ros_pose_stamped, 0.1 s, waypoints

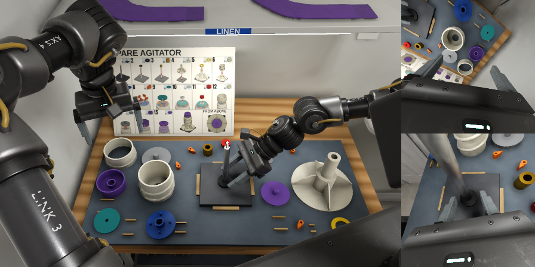R 516 -25 56, 7 74 -67, 100 -9 0, 54. L 582 251 281, 0 0 -100, 3 100 0, 110. Base. Camera 27 221 814, 65 -22 -73, -34 -94 -2
right_pose: {position: {x: 0.5164, y: -0.0247, z: 0.0555}, orientation: {x: -0.676, y: -0.616, z: -0.299, w: 0.274}}
right_gripper: {position: 0.0536}
left_pose: {position: {x: 0.5823, y: 0.2508, z: 0.2807}, orientation: {x: -0.017, y: -1.000, z: 0.001, w: 0.002}}
left_gripper: {position: 0.1100}
base: {forward: 0.0000, left: 0.0000, turn_left: 0.000}

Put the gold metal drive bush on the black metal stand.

right_pose: {position: {x: 0.5084, y: -0.0572, z: 0.0970}, orientation: {x: -0.671, y: -0.643, z: -0.263, w: 0.259}}
left_pose: {position: {x: 0.5822, y: 0.2447, z: 0.3175}, orientation: {x: -0.117, y: -0.993, z: -0.002, w: 0.024}}
left_gripper: {position: 0.1030}
